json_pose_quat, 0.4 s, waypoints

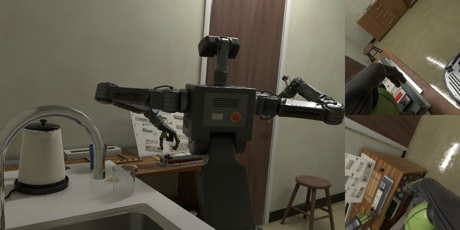R 238 -332 349, 14 95 -29, 50 -32 -81, 96, tips 15 -12 123, 21 106 124, 4 106 125, -13 107 122, -28 104 102. L 320 147 104, 0 -1 -100, -3 100 -1, 56, tips 15 -11 124, 24 -82 125, 6 -83 125, -10 -40 66, -22 -39 59. Base. Camera -1418 559 534, 96 -23 -14, -23 -97 6
{"right": {"position": [0.238, -0.332, 0.349], "rotation": [0.558, -0.785, -0.168, -0.210], "gripper": 0.096, "thumb": [0.015, -0.012, 0.123], "index": [0.021, 0.106, 0.124], "middle": [0.004, 0.106, 0.125], "ring": [-0.013, 0.107, 0.122], "little": [-0.028, 0.104, 0.102]}, "left": {"position": [0.320, 0.147, 0.104], "rotation": [0.001, -0.016, 1.000, -0.004], "gripper": 0.056, "thumb": [0.015, -0.011, 0.124], "index": [0.024, -0.082, 0.125], "middle": [0.006, -0.083, 0.125], "ring": [-0.010, -0.040, 0.066], "little": [-0.022, -0.039, 0.059]}, "base": [0.000, 0.000, 0.000]}

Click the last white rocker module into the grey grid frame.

{"right": {"rotation": [0.557, -0.786, -0.168, -0.210]}, "left": {"position": [0.294, 0.222, 0.098], "rotation": [0.000, 0.267, 0.964, -0.002], "gripper": 0.057, "middle": [0.006, -0.082, 0.125], "ring": [-0.010, -0.041, 0.065], "little": [-0.022, -0.040, 0.059]}}
